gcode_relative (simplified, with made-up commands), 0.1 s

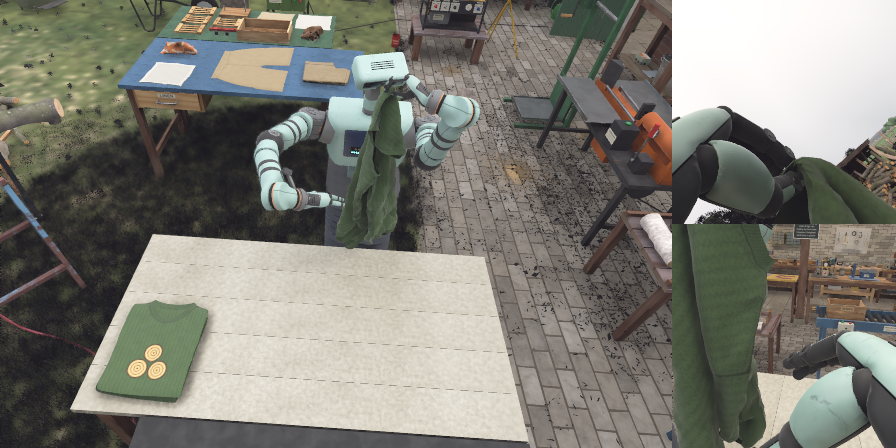R 495 -133 471, -67 24 -70, 21 97 14, 81, tips 13 -11 103, 18 88 105, 3 89 106. L 387 21 791, -33 -80 -50, 18 46 -87, 0, tips 16 -38 102, 19 -50 106, 5 -48 104. Base. Camera 1444 -91 1372, -69 -1 -73, -6 100 4

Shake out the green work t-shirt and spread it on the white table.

T1 G91 G1 X0.0 Y2.2 Z-0.2
